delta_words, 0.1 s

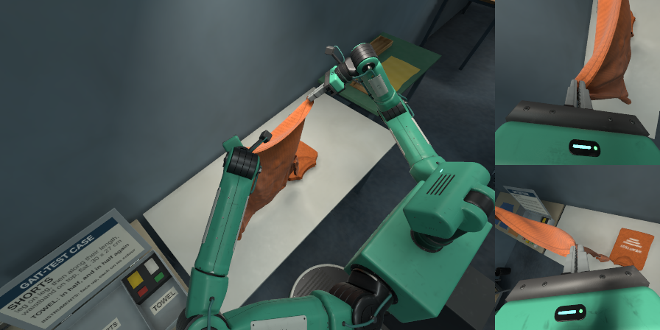R 211 676 761, -68 73 0, 23 22 95, 3. L -56 668 515, -10 68 73, 49 67 -56, 4. Base. Camera 2240, -3 82 56, 100 4 0

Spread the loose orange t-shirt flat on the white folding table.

R right 1 away 1 tipnear 3 cw 1 tipright 1 open 2 L right 0 tipnear 1 cw 6 tipleft 6 close 4 B500500500
